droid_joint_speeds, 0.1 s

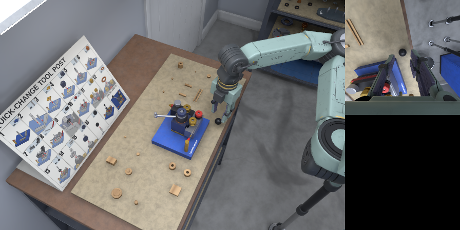R joints 82 106 -73 128 -67 93 151, 568 -86 80, 0 0 -100, -98 21 0, 39. Torso joints 584. Base. Camera 421 551 906, 28 -53 -80, -87 -48 1

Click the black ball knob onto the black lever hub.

[0.00, -0.04, -0.13, 0.05, -0.11, -0.08, 0.01, 0.67, 0.000, 0.000, 0.000, 0.00]
